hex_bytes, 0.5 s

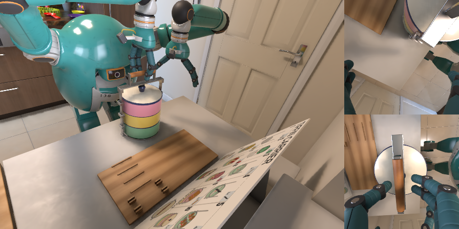R -71 249 578, -1 100 -1, -66 0 75, 36, tips 0 -27 146, 12 26 147, -12 26 147. L 43 299 672, 0 100 -1, -94 0 34, 126, tips 0 91 135, 12 -90 136, -12 -91 136. Camera 1283, 7 57 82, 99 -12 0

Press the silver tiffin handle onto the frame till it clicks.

9667FF4BC800800800B61800800800800800800800800800800800800800800800000800800800800800800800800800
